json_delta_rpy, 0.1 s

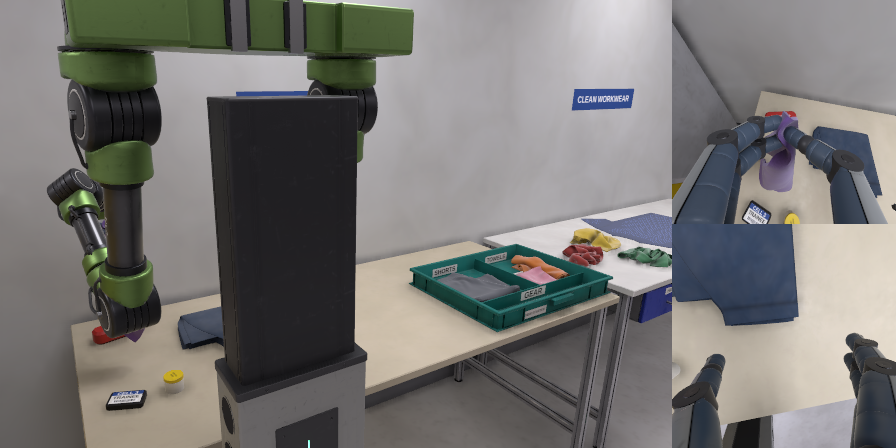R 509 -200 228, 4 -14 -99, 0 -99 14, 126, tips 0 -75 146, 12 74 146, -12 74 147. L 589 221 435, 75 0 -67, 6 -100 7, 0, tips 0 8 142, 12 -10 145, -12 -7 144. Base. Camera -826 326 815, 83 -49 -28, -51 -86 0

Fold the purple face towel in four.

{}
